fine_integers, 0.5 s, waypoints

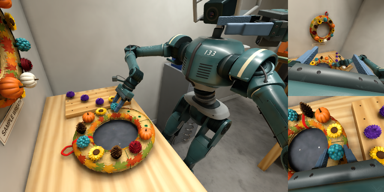R 508 -129 53, 62 5 -78, 8 -100 0, 47. L 310 218 470, 71 -70 -7, -70 -71 12, 110. Base. Camera 649 443 473, -42 -75 -51, -89 46 5
50759,-12888,5295,-29380,-1117,-10212,4706,30991,21798,46978,18383,-6371,16325,11000,0,0,0

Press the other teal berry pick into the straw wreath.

50563,-12891,5708,-29483,-1162,-10160,5905,30899,21797,47051,18375,-6374,16333,11000,10,3,1
